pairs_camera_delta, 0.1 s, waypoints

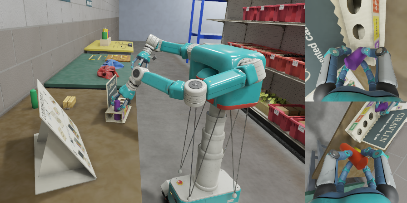R -97 -188 1406, -46 88 -10, -88 -46 -5, 29, tips 0 -21 122, 23 0 122, 0 22 123, -20 0 122. L -183 19 1187, -59 71 39, 73 25 64, 36, tips 0 26 122, 24 0 122, 0 -24 122, -25 0 122. Base. Camera 523, 5 -94 -35

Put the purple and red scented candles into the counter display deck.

R: position x=-14 y=+35 z=-57 rotation rx=-0.1 ry=+9.0 rz=+2.5 grip=-15 thumb thumb_x=-1 thumb_y=+12 thumb_z=-6 index index_x=-19 index_y=+2 index_z=-8 middle middle_x=-4 middle_y=-23 middle_z=-12 ring ring_x=+24 ring_y=+2 ring_z=-15 | L: position x=+13 y=-36 z=-15 rotation rx=+0.4 ry=-0.1 rz=+0.4 grip=+1 thumb thumb_x=+0 thumb_y=+1 thumb_z=+0 index index_x=+0 index_y=+0 index_z=+0 middle middle_x=+0 middle_y=+0 middle_z=+0 ring ring_x=-1 ring_y=+0 ring_z=+0 | base forward=+0 left=+0 turn_left=+0.0
